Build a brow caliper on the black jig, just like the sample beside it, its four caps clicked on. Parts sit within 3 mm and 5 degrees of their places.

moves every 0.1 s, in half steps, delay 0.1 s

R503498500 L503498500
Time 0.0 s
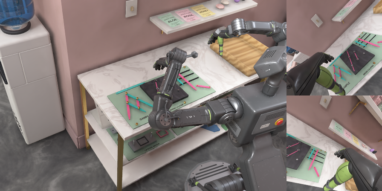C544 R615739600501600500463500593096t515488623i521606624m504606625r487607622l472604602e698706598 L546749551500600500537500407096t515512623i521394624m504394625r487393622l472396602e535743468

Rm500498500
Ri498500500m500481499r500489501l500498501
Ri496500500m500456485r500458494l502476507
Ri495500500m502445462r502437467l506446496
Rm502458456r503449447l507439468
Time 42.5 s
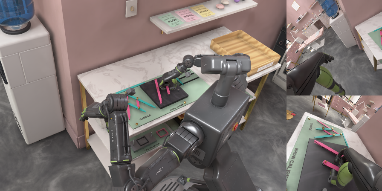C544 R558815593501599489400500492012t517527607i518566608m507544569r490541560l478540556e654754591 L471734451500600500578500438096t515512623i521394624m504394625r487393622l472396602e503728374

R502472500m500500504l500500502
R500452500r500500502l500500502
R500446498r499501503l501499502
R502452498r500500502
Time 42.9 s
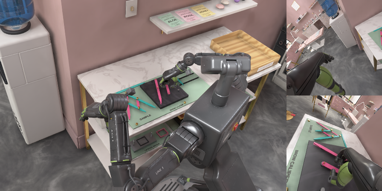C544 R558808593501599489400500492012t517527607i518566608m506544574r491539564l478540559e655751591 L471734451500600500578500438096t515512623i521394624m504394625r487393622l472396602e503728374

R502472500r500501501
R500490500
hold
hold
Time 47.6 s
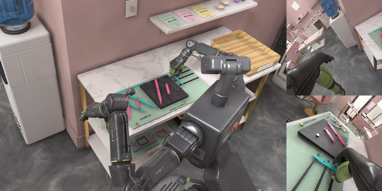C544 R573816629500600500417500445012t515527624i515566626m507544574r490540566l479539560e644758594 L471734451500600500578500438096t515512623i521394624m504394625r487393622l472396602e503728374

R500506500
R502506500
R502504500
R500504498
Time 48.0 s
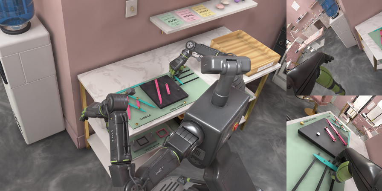C544 R573818629500600500417500445012t515527624i515566626m507544574r490540566l479539560e643759594 L471734451500600500578500438096t515512623i521394624m504394625r487393622l472396602e503728374

R500504498
R500498500
R502498500
Ri500501500
hold
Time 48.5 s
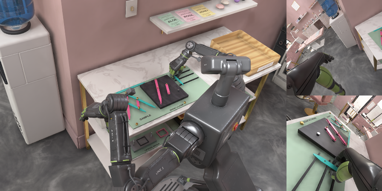C544 R573818629500600500417500445012t515527624i515566626m507544574r490540566l479539560e643759594 L471734451500600500578500438096t515512623i521394624m504394625r487393622l472396602e503728374

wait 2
Rt500505500i500495500
hold
Rt500505500i500494500
Rt500504500i501494500
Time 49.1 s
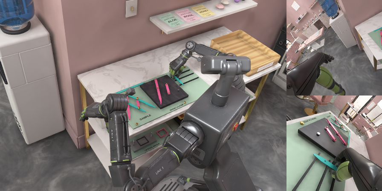C544 R573818629500600500417500445006t515532624i515562626m507544574r490540566l479539560e643759594 L471734451500600500578500438096t515512623i521394624m504394625r487393622l472396602e503728374

Rt500504500i501494500
Rt500504500i501493499
Rt501502499i501495498
Rt501506498i502491497m500500498r500500499l500500499
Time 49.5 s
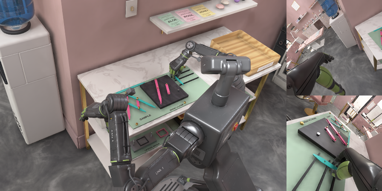C544 R573818629500600500417500445003t515533625i516559626m507544574r490540566l479539560e643759594 L471734451500600500578500438096t515512623i521394624m504394625r487393622l472396602e503728374

Rt501511496i502488496m500500497r500500497l501500497
Rm500500497
Rm500500497r500500497
Rt501511497m500500497r500500497l500500498
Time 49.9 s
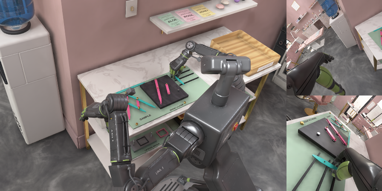C544 R574818629500600500417500445002t515534624i516558626m507544571r491540563l479539557e643759594 L471734451500600500578500438096t515512623i521394624m504394625r487393622l472396602e503728374

Rm500500497l500500498
Rm500500497r500500497l500500498
Rm500500497r500500497l500501498
hold
R500494498m500500497r499501498l500501498
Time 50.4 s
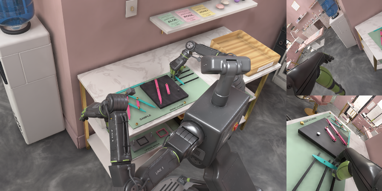C544 R574818629500600500417500445002t515534624i516558626m507544567r491540559l479540554e643759594 L471734451500600500578500438096t515512623i521394624m504394625r487393622l472396602e503728374

R500488498
R500476500
R498462496t502511497m500501498r500501499l500501498
R489446479500492500500
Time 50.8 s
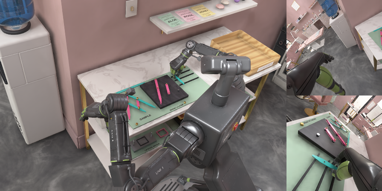C544 R574815629500600500417500445002t515534624i516558626m507544564r490540557l478541552e644757594 L471734451500600500578500438096t515512623i521394624m504394625r487393622l472396602e503728374

R477440458500484500500
R462458435498478500500r500502499
R451480417498474498500
R448494406498474498500
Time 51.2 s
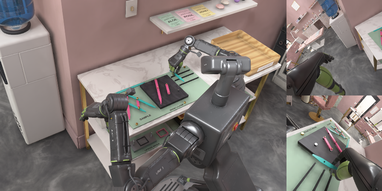C544 R569805621500600500423500437003t515534624i516558626m507545563r490542556l478542551e644756594 L472734451500600500578500438096t515512623i521394624m504394625r487393622l472396602e503728374

R446498404498474500500
R448500406498474500500e470510504
R452500413498476500500
R460502431498482500500
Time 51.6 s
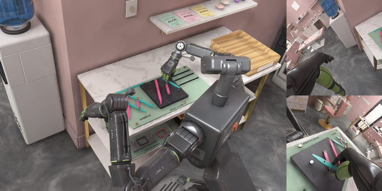C544 R556805598502600499439500421003t515534624i516558626m507545563r490543556l478542551e636759595 L471734451500600500578500438096t515512623i521394624m504394625r487393622l472396602e503728374

R473508448498486500500
R486510473
R497510492500498500500
R502506500
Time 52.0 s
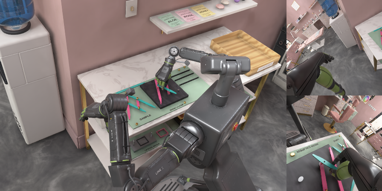C544 R551807589502600499445500416003t515534624i516558626m507545563r490543556l478542551e632761595 L471734451500600500578500438096t515512623i521394624m504394625r487393622l472396602e503728374

hold
hold
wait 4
R502500500500498500500
R504504502500496502500
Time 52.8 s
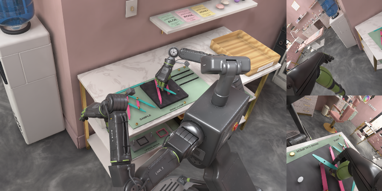C544 R551808589502600499445500416003t515534624i516558626m507545563r490543556l478542551e632761595 L471734451500600500578500438096t515512623i521394624m504394625r487393622l472396602e503728374

R504508502
R504508500
R502508498502500500500
R502508500
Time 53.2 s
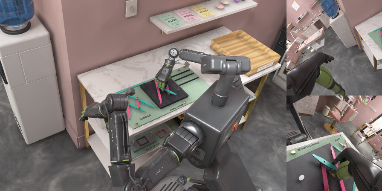C544 R551810589502600499447500415003t515534624i516558626m507545563r490543556l478542551e633762595 L471734451500600500578500438096t515512623i521394624m504394625r487393622l472396602e503728374

R500508500
R500506500
hold
R502502500
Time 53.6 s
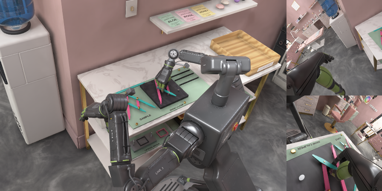C544 R551811589502600499447500415003t515534624i516558626m507545563r490543556l478542551e632763595 L471734451500600500578500438096t515512623i521394624m504394625r487393622l472396602e503728374

R502502500
hold
hold
Rt501508497i501492497
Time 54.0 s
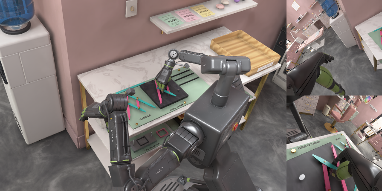C544 R551812589502600499447500415003t515534624i516558626m507545563r490543556l478542551e632763595 L471734451500600500578500438096t515512623i521394624m504394625r487393622l472396602e503728374

Rt500503499i500497499
Rt500499500i500501500
Rt500497500i500503500
Rt500495500i500505500
Rt500493500i499507499m500498503r500498504l500499504
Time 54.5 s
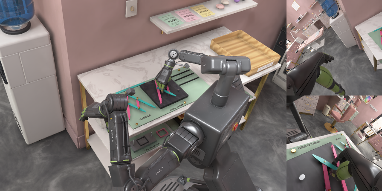C544 R551812590502600499447500415006t515532624i516561626m507545563r490543556l478542551e633763595 L471734451500600500578500438096t515512623i521394624m504394625r487393622l472396602e503728374

Rt500496500m500499503r500499504l500499503
Rt500499500i499502500m500499507r500498507l501498506
R502496498m500500504l500500503
R502484498i500499500r500500503l500500503
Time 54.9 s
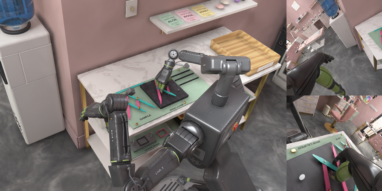C544 R551812590502600499447500415013t515527624i515567625m507544568r490541562l478540556e633763595 L471734451500600500578500438096t515512623i521394624m504394625r487393622l472396602e503728374

R500470500m499500502r500500502l500500502
R500464500r500500502
R502466500m500500502
R502480500m500500502r500500502l500500501
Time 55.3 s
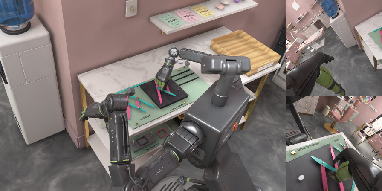C544 R551806589501600500447500415012t515528624i515566625m506543571r490541565l478540558e633761595 L471734451500600500578500438096t515512623i521394624m504394625r487393622l472396602e503728374

Rm500500502
Rm500500502
Rm500500502l501499501
hold
Rt500496501i500505501
Rt499484502i499518502
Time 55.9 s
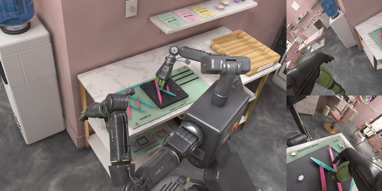C544 R551805590502600499447500415012t515528624i515566625m506543574r490541566l479539560e633761596 L471734451500600500578500438096t515512623i521394624m504394625r487393622l472396602e503728374

Rt500470501i500530501
Rt500466498i500530498
Rt501475497i501522496
hold
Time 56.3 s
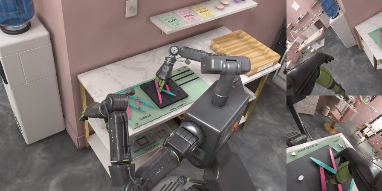C544 R551805590502600499447500415060t515496625i515598626m506543574r490541566l479539560e633761596 L471734451500600500578500438096t515512623i521394624m504394625r487393622l472396602e503728374

hold
hold
R507498511t500504501i500494502
R514496527500502500500t500511501i500489502
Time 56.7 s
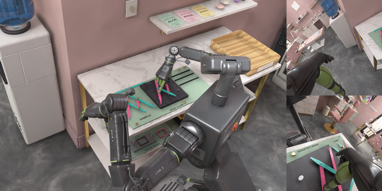C544 R551805590502600499447500415071t515488623i515606624m506543574r490541566l479539560e633761595 L471734451500600500578500438096t515512623i521394624m504394625r487393622l472396602e503728374

R523498544500508500500t500514501i500488501
R528498556500516502500t500512498i500489498
R532498562500520502500t500510492i500490491
R532498564500524500500t500511485i501487482
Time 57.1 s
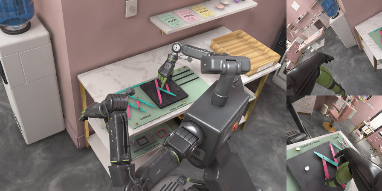C544 R556804600501600499440500420047t516504624i515590624m506543574r490541566l479539560e637759595 L471734451500600500578500438096t515512623i521394624m504394625r487393622l472396602e503728374

R532498562500524500500t500510485i501489485e526484498
R532498564502524500500t501511489i501490491e524484498
R532498564502524500500t501512495i501490498e518486499
R532500564500526500500i500494499
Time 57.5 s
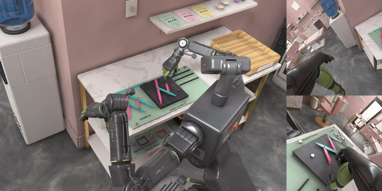C544 R563804614501600499427500432026t516518608i517575608m506543574r490541566l479539560e642756595 L471734451500600500578500438096t515512623i521394624m504394625r487393622l472396602e503728374

R532498564500526500500t500503500i500495500
R532498562502524500500i500499500
R532498562502524500500t500498499i501497499m500500499r500500498l500500499
R532498564500524500500t500503499i500497500m500500501r500500499l500501500
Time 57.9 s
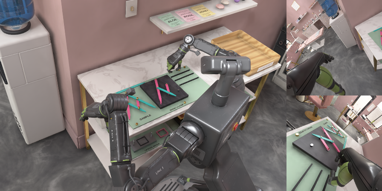C544 R570805628500600499415500447018t517523607i517569608m506543574r490541566l479539560e643755595 L471734451500600500578500438096t515512623i521394624m504394625r487393622l472396602e503728374

R532498564500524500500l500501500
R530498562502524500500t501504500r500500501l500500501
R530502562502526500500t500501500i500498500
R530512560502526500500t501502499i501496498m500500498r500500499l500500498
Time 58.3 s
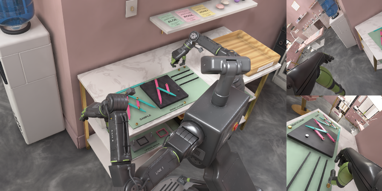C544 R576805642500600499407500463013t517527606i517566608m506543575r490540566l479539560e641755595 L471734451500600500578500438096t515512623i521394624m504394625r487393622l472396602e503728374

R525532548502524500500t500499500i500499500m500501500r499500500l500500499
R518548535502524500500t500501500i500501500
R509552519502520500500m500500501r500500501l500500501
R504544506502514500500
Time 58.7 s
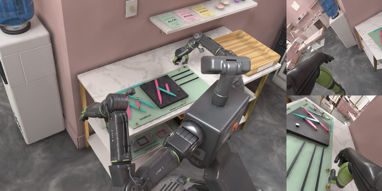C544 R581811651500600499402500479012t517527606i518565607m506544574r490540566l478539559e639757595 L471734451500600500578500438096t515512623i521394624m504394625r487393622l472396602e503728374

R500528498
R500514498500502500500
R500504498
R500500498
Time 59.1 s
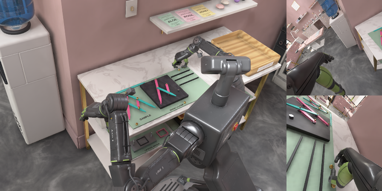C544 R581818652500600500401500485011t517528606i518566607m506543574r490540566l478539559e640760595 L471734451500600500578500438096t515512623i521394624m504394625r487393622l472396602e503728374

hold
hold
R500500498
R500504496
R498508496
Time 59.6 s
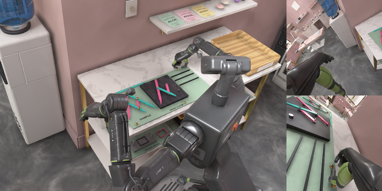C544 R581819652500600500401500485011t517528606i518566607m506543574r490540566l478539559e640760594 L471734451500600500578500438096t515512623i521394624m504394625r487393622l472396602e503728374

R500508498
R500508500
R500508500
R500508498
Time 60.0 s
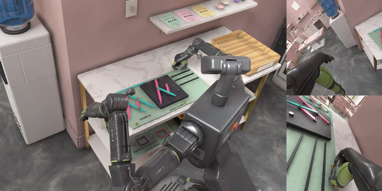C544 R581822652500600500401500485011t517528606i518566607m506543574r490540566l478539559e639761594 L471734451500600500578500438096t515512623i521394624m504394625r487393622l472396602e503728374

R500506498
R500504498
R502504500
R502502500
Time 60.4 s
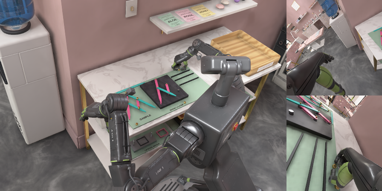C544 R581823651500600500401500485011t517528606i518566607m506543574r490540566l478539559e639761594 L471734451500600500578500438096t515512623i521394624m504394625r487393622l472396602e503728374

R500498498
hold
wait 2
Ri499501501
hold
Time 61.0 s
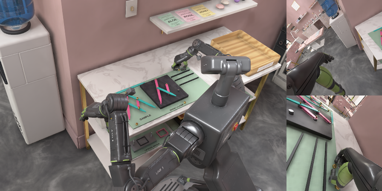C544 R581823651500600500401500485012t517528606i517566608m506543574r490540566l478539559e639762594 L471734451500600500578500438096t515512623i521394624m504394625r487393622l472396602e503728374

R502498500t500502501i500499501
Rt500504500i500495500
R500500502t500504500
R500500502t500504500i501495500
Ri500495500
hold
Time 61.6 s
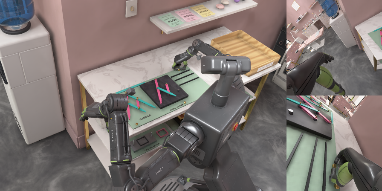C544 R581823652500600500401500485005t517532606i518561608m506543574r490540566l478539559e638762594 L471734451500600500578500438096t515512623i521394624m504394625r487393622l472396602e503728374

Rt500497500
Rt500500499i500498499m500500499r500500499
Rt501502498i501497498m500500497r500500497l501500497
hold
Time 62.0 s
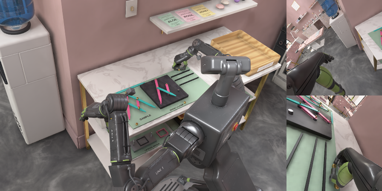C544 R581823652500600500401500485004t517532606i518559608m506543574r490540566l478539559e638762594 L471734451500600500578500438096t515512623i521394624m504394625r487393622l472396602e503728374

R500496500t501504499i501496499m500500497r500500497
R500490498t500503499m500500497r500500497l500500498
R500478498m500500497r500500497l500500498
R500464498i500496498m500500497r500500497l500500498
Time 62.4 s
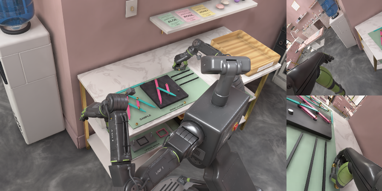C544 R581822652500600500401500485002t518533606i519558608m507543570r490540562l479539556e639761594 L471734451500600500578500438096t515512623i521394624m504394625r487393622l472396602e503728374

R493446490m500500497r500500497l500501498
R482430473
R467442448m500501498r500501498l500501498
R451468425
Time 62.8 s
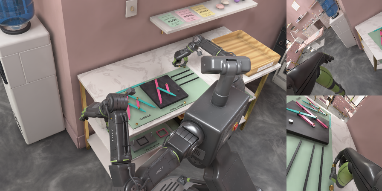C544 R578810648500600500401500485002t518534606i518558608m507543566r490540559l478540553e645756594 L471734451500600500578500438096t515512623i521394624m504394625r487393622l472396602e503728374

R442488412
R438496408m500500499r499501499
R438500408500500500500e510492499
R440500410
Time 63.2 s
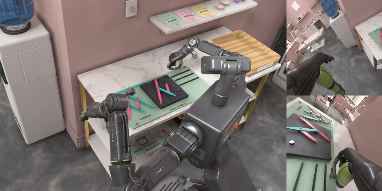C544 R566808629500600500401500485003t518534606i518558608m507544565r490541557l478541552e650755593 L471734451500600500578500438096t515512623i521394624m504394625r487393622l472396602e503728374

R440496410
R438498408
R440498410
R441500414
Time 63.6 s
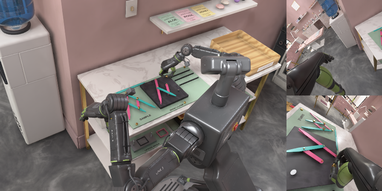C544 R554808612500600500401500485002t518534606i518558608m507544565r490542557l478541552e648756593 L471734451500600500578500438096t515512623i521394624m504394625r487393622l472396602e503728374

R453504429
R463508445
R480510469
R493510488
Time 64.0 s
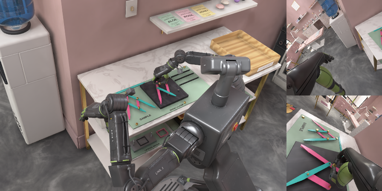C544 R543809596500600500401500485002t518534606i518558608m507544565r490542557l478541552e641761594 L471734451500600500578500438096t515512623i521394624m504394625r487393622l472396602e503728374

R500508498
hold
hold
hold
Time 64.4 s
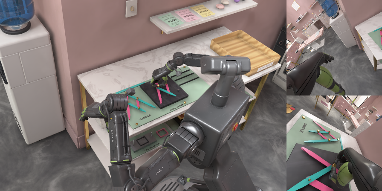C544 R542811595500600500401500485002t518534606i518558608m507544565r490542557l478541552e641761594 L471734451500600500578500438096t515512623i521394624m504394625r487393622l472396602e503728374

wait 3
R502500500
R502504502
R502506502
R500506500t499502499i501495497r500501500
R500506498
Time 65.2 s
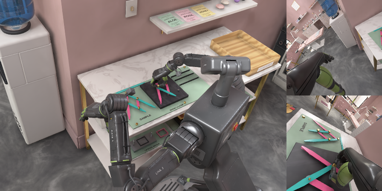C544 R543812595500600500401500485002t518534606i518558608m507544565r490542557l478541552e641761594 L471734451500600500578500438096t515512623i521394624m504394625r487393622l472396602e503728374

R500506498
R502504500
hold
hold
